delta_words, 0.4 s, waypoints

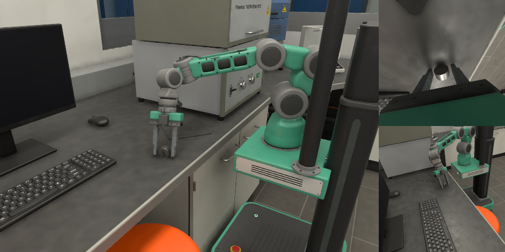R -89 496 879, -7 94 -33, 97 -1 -22, 55. Camera 1275, 0 41 91, 100 0 0

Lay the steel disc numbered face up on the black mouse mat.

R left 1 up 4 near 4 tipaway 26 tipright 6
